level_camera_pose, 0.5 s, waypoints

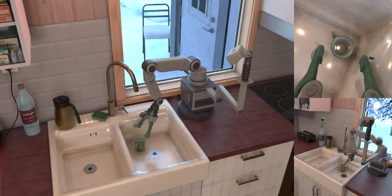R -47 1175 1500, -44 87 -23, -48 0 88, 100. Camera 1303, -1 53 85, 100 2 0
R488794625456587477452500588100

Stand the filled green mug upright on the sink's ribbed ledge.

R482808621456587477452500588100
